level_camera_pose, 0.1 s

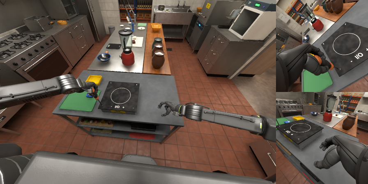R 152 548 277, -52 85 -8, -15 -1 99, 44, tips 12 11 104, 20 67 105, 5 68 105, -8 34 55, -18 33 50. L -281 470 364, 0 100 -3, -9 -3 -100, 24, tips 13 -20 104, 20 -55 105, 5 -58 104, -9 -36 47, -18 -35 43. Base. Head 6 51. Camera 721, 0 78 62, 100 0 0
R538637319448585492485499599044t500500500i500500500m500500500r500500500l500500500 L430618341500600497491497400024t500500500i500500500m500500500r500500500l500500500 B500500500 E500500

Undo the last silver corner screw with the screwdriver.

L430618342500600500544500410009t500481495i499507498m500512496r500501500
